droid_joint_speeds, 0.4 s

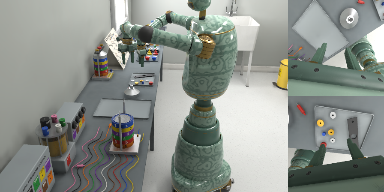R joints 103 55 -118 103 112 -80 50, 458 -303 145, 1 1 -100, 35 -94 0, 58. L joints 111 12 -105 80 138 -100 43, 501 35 284, -1 3 -100, -79 -61 -1, 50. Torso joints 370. Base. Camera 212 1767 920, 10 -89 -45, -99 -10 -1

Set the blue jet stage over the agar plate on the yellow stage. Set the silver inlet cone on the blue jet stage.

[0.00, 0.00, 0.00, 0.00, 0.00, 0.00, 0.00, 0.47, 0.00, 0.00, 0.00, 0.00, 0.00, 0.00, 0.00, 0.54, 0.000, -0.002, -0.146, 0.004]
